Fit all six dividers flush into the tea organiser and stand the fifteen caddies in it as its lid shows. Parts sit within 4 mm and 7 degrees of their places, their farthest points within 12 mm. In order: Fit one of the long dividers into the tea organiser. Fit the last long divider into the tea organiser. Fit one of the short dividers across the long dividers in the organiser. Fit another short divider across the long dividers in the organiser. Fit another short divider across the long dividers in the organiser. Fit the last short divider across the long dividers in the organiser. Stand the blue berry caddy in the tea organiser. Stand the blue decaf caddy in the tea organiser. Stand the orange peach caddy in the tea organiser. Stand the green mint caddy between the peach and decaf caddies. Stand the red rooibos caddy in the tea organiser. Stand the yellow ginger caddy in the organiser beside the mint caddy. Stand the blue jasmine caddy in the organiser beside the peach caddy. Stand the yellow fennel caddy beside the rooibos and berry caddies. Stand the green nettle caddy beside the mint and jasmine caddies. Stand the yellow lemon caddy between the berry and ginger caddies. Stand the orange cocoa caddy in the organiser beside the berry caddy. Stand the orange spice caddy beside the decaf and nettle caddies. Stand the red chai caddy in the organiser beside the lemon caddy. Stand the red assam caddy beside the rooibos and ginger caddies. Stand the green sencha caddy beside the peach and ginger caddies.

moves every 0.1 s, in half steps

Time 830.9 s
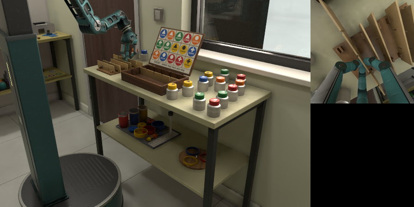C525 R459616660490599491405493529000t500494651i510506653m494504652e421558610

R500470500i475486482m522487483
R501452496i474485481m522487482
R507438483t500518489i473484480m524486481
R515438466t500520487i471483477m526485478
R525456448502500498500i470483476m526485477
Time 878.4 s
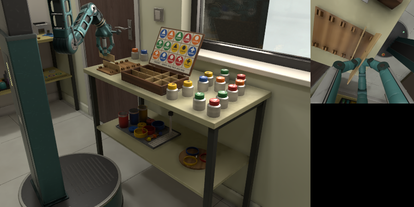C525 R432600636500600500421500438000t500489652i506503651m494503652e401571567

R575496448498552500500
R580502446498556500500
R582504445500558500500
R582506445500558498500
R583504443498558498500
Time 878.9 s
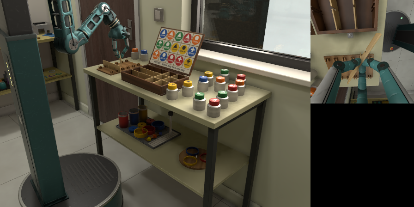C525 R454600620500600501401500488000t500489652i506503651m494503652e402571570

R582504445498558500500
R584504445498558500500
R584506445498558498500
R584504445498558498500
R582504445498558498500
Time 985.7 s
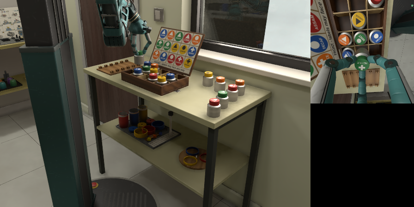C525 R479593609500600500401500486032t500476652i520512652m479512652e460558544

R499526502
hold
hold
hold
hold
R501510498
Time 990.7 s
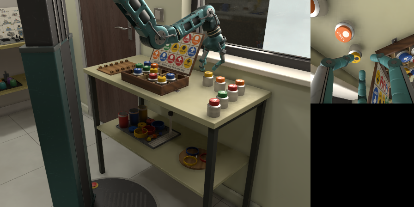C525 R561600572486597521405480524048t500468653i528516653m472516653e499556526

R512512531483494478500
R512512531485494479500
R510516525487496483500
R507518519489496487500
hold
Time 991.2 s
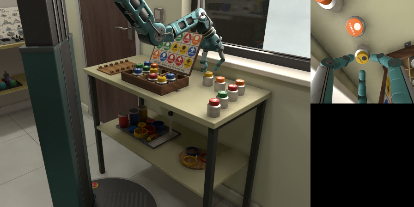C525 R564604578499600509402497521048t500468653i528516653m472516653e497554533

hold
hold
hold
hold
R500526500t500503500i496498500m503498500
R500548500t500505500i494497500m505497500
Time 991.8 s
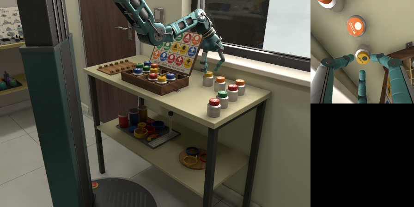C525 R564606578500600509402498520046t500469653i527516653m473516653e497554533

R500538500t500505500
R500516500t500505500i494497500m505497500
Rt500505500i494497500m505497500
Rt500505500i499499499m501500500
Rt500503499i495497498m504497498
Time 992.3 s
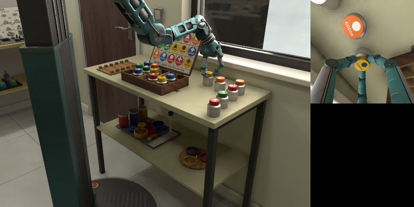C525 R564611578500600509402498520034t500475653i522512654m477513653e497554533

R498498496t500507497i490494495m510494495
R492478483500494500500t500510495i485491493m515491493
R485456467500488500500t500511495i484491492m515491493
R474450447498480499500
R464460432498474499500i485492493
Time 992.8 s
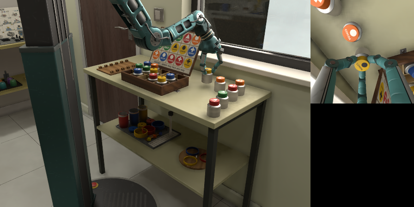C525 R561605573500600509401499515032t500476652i521512653m478513652e493559527

R457468432499470502500
R453472443499470502500
R445474467497470501500
R435474491498468499500
R423472519500468500500
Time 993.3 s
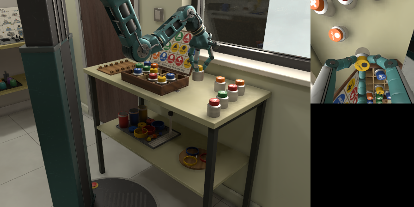C525 R549597559498600507401499487032t500476652i521512653m478513652e482566517

R413470536499466502500
R406470546497464501500
R404470550497464501500
R404470550499466502500
R408476547499466502500
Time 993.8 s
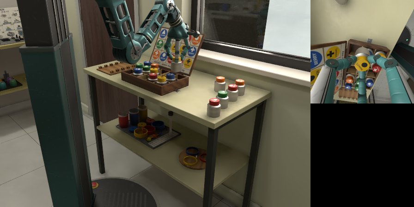C525 R522589571497600504411499454032t500476652i521512653m478513652e473568518

R420500540500470500500
R436526532500476500500
R461542518501486503500
R483544508501494503500
R496528502
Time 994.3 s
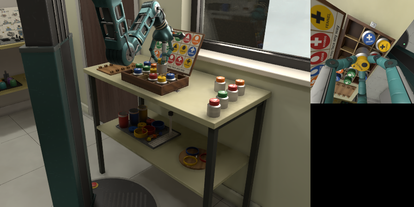C525 R508595578496600503421499438032t500476652i521512653m478513652e468569515

hold
R502500501
hold
hold
hold
R501512498502500501500
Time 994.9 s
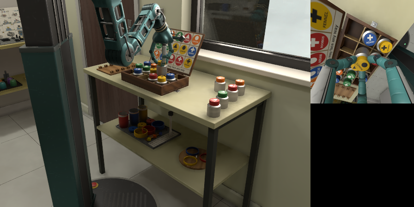C525 R508596578496600504421499438032t500476652i521512653m478513652e467569515

R500524500502500504500
R500528500
R500526500
R501532498
R500538500
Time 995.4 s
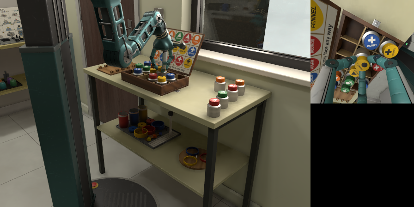C525 R508605578494600504421498438032t500476652i521512653m478513652e466570512

R500534500
R500524500
R500512500
hold
R498500499i485493493
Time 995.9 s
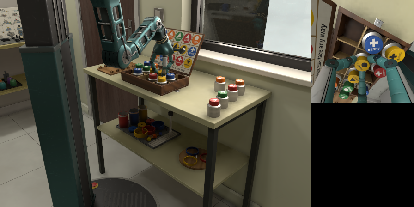C525 R508609578494600504421498438032t500476652i521512653m478513652e465570510

Ri485493493
Rt500508497i489495495m511494495
R500500500t500503499i496498499m504498499
R502502501t500499500i501500500m499500500
Rt500499500m499501500
Rt500498500i501501500m499501500
Rt500498500i502501500m498501500
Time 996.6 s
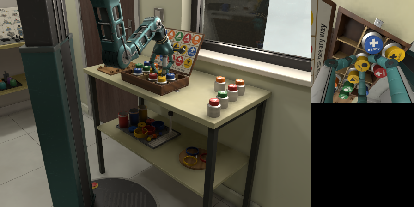C525 R508609578494600504421498438036t500474652i522513653m476514653e465570510

R501496498t500494500i506503500m495503500
R507474497500502500500
R520452494500504500500m498501500
R542452488498510499500
R565468481498514499500
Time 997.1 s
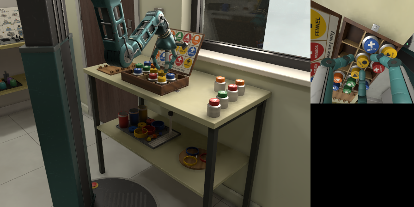C525 R513602577494600504419498441047t500469652i528516653m472516653e468569513

R582486477497518498500
R594498473498522496500
R599504471498524496500
R602506471498524496500
R605506470497522498500
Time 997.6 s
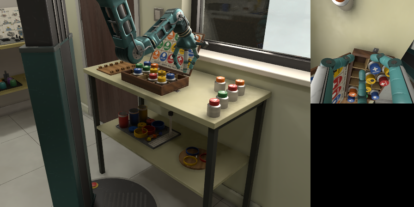C525 R537601570497600503409499458047t500468652i528516653m473516653e478567518

R605504470497522498500
R604504472498524496500
R601504472498524496500
R593506474498522496500
R583506475498520496500
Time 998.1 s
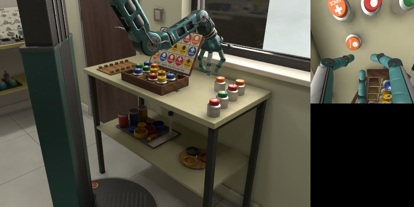C525 R564602562499600501402499478047t500468652i528516653m473516653e494560522

R563510482498514496500
R543514487499510497500
R520510494
hold
hold
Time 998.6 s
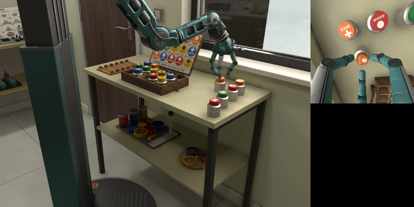C525 R574605559500600500401500486047t500468652i528516653m473516653e500556523

hold
hold
hold
R500522500t500505500i495497500m505497500
R499540502
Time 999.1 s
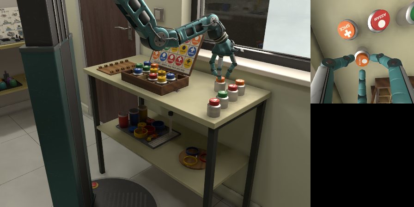C525 R574606559500600501401500486045t500470652i527516653m474515653e500556523

R499534502t500505500i494497500m505497500
R502514501t500505500i494497500m505497500
Rt500505500i494497500m505497500
Rt500501500i497498499m503498499
Rt500505498i492495496m508495496
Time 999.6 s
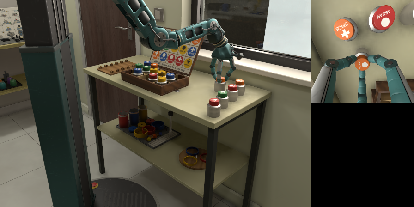C525 R574611559500600500401500486034t500474653i522513654m478512653e500556523

R497498501t500510495i487492493m513492493
R487474502t500511495i485491492m514492493
R474448505
R449446507i486492493
R425462508
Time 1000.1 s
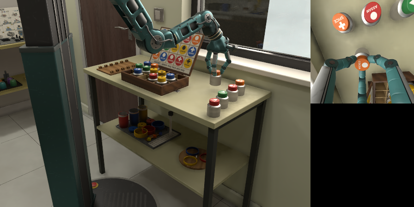C525 R568603560501600501401501486032t500476652i521512653m479512652e496559523

R405474515499500502500
R396480521
R394482532
R397482543
R407484553
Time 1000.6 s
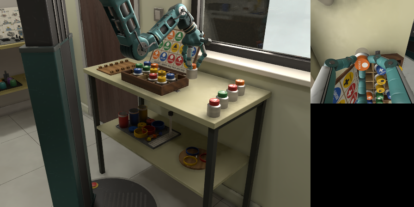C525 R542597567501600500401501486032t500476652i521512653m479512652e481565521

R421488557
R441494546
R459502533
R478504517
hold
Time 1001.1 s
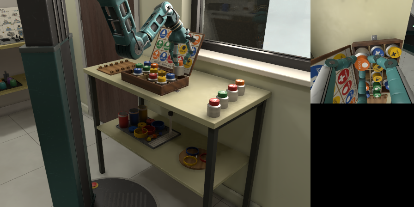C525 R527596577500600500401500486032t500476652i521512653m479512652e476565525

hold
hold
hold
R501510503
R499522502
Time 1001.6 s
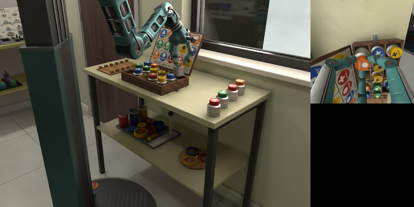C525 R528598578500600500401500486032t500476652i521512653m479512652e476565525

R498528499
R500526500
R500532500
R500538500
R501534498
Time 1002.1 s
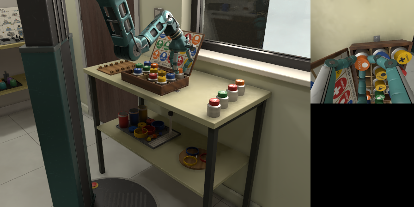C525 R528607578500600500401500486032t500476652i521512653m479512652e475566523

R500524500
R500512500
hold
hold
R498502499t500508497i489494495m510494495
Rt500503499i496498499m504498499
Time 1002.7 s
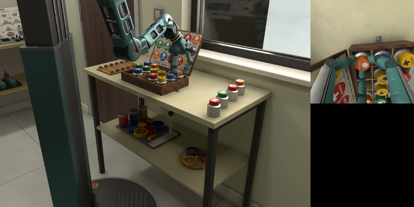C525 R528609578500600500401500486032t500476652i521512653m479512652e474566522

Rt500499500i501500500m499500500
Rt500499500m499501500
Rt500498500i501501500m498501500
R503498499t500498500i502501500m498501500
R513478494t500494500i506503500m495503500
R529460487t500495500
R551464477t500497500
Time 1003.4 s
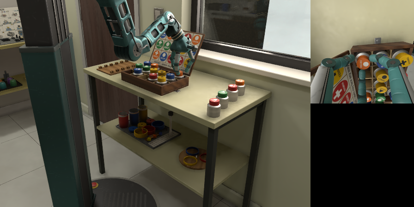C525 R530605576500600500401500486045t500469652i527515653m474515653e476566523

R570480470
R586492463
R594498461
R598502459i499500500
R599502457
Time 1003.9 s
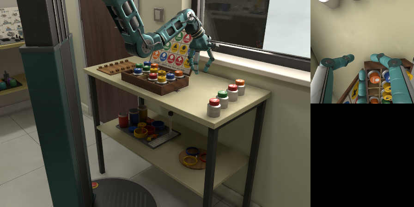C525 R553603567499600500401499486048t500468652i528516653m472516653e487562523

R599500457
R599498457
R599500457
R598500459
R589502461
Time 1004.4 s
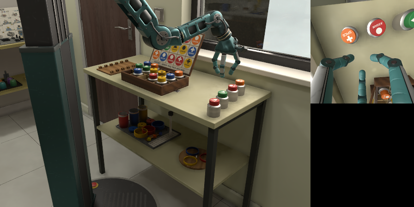C525 R579603555499600500401499486047t500468652i528516653m472516653e504554523

R580502464
R561508474
R541510483
R519508493
R505502499
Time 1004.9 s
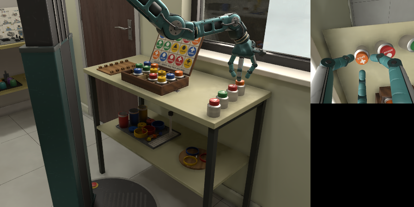C525 R593605549499600500401499486047t500468652i527516653m472516653e515546522

hold
hold
hold
R501522498t500505500i495497500m505497500
R501540498
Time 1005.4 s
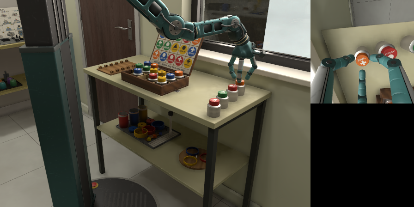C525 R593608549500600500401500486042t500471652i525515653m475515653e515546522

R500534500t500505500i495497500m505497500
R502514501t500505500i494497500m505497500
Rt500505500i495497500m505497500
Rt500501500i498499499m501499499
Rt500504498i493496496m507496497
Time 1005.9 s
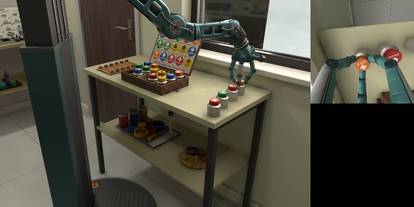C525 R594611549500600500401500486034t500474653i522513653m478513653e515545522

R500496500t500508496i488493494m512493494
R498472499t500511495i485491492m515491492
R495444501m515492493
R481430507
R463430515500498500500i486492493
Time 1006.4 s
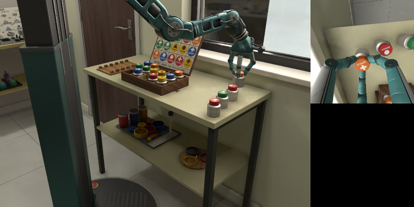C525 R591600550500600500401500486032t500476652i521512652m479512652e513547522

R443450524
R427472531499496502500
R413484536499496502500
R404488538500496500500
R399490539500496500500
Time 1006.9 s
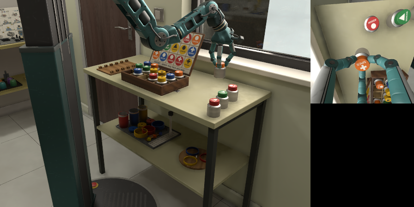C525 R569593559501600500402501483032t500476652i521512652m479512652e500556523

R398492541499496502500
R400492542499496502500
R401492540499496502500
R400490542501496503500
R398490541501496503500
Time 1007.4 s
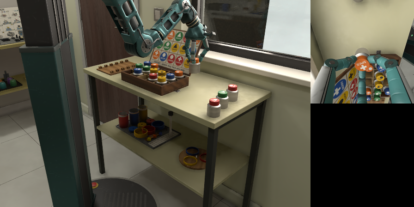C525 R542591570500600500402500479032t500476652i521512652m479512652e485563524

R399490539499496502500
R401492540500496500500
R400492542500496500500
R400492542499496502500
R400490542499496502500
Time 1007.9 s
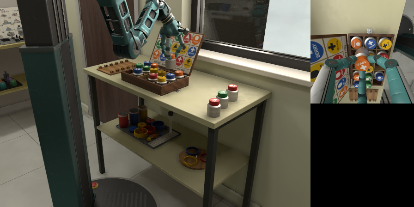C525 R516588580501600500403501475032t500476652i521512652m479512652e473565526

R401490540501496503500
R399490539502496501500
R399490539500496500500
R400490542499496502500
R402490541501496503500
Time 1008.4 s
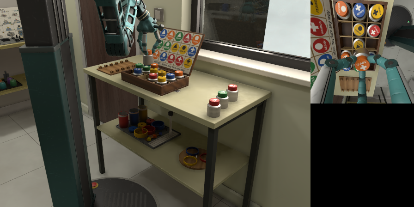C525 R489586591500600500404500472032t500476652i521512652m479512652e464565531

R406494539501496503500
R414500534500496500500
R428522529500496500500
R444542522
R468550511
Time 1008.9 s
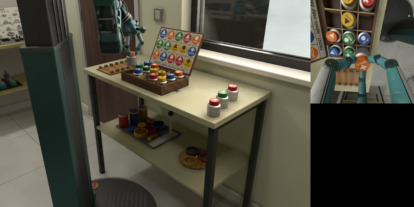C525 R470590599501600500405501469032t500476652i521512652m479512652e456563535

R488544504
R500526500
R501508498
hold
hold
R500498500
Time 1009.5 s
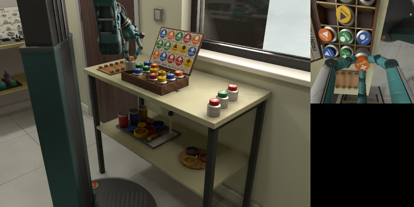C525 R469596599500600500405500469032t500476652i521512652m479512652e456564533

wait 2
R500508500
R500520500
R500526500
R500526500
R501532498
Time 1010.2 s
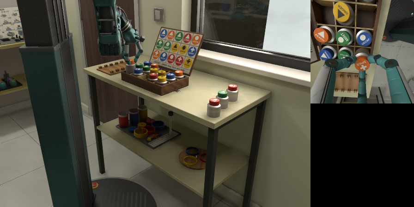C525 R469601600500600500405500469032t500476652i521512652m479512652e456565532

R501538498
R500534500
R500524500502500501500
R500512500
hold
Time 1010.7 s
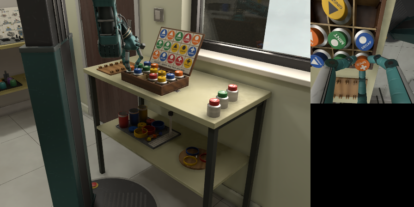C525 R469609599500600500405500469032t500476652i521512652m479512652e456566529

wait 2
R500500500t500505498i493496497m507496497
R500502500t500499500i499500500m501500500
Ri501500500m499500500
Rt500499500i501501500m499501500
Rt500498500i502501500m498501500
R501496498t500497500i502501500m498501500
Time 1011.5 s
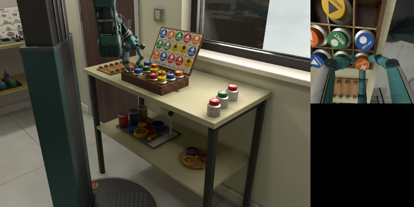C525 R469609600500600501405500469037t500473652i523513653m477513653e456566529

R505472491t500495500i505503500m495503500
R516450482500502500500m496502500
R532452463500506500500
R548470445498510499500
R560488429498512499500
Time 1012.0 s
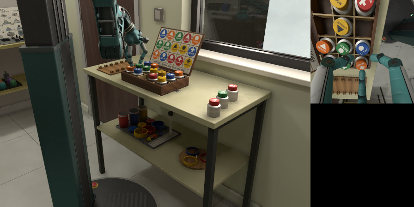C525 R475600592500600501404500473047t500469652i528516653m473516653e458567526

R567498421500514500500
R571502417500514500500
R573502415498514499500
R574504414498514499500
R574504414500516500500
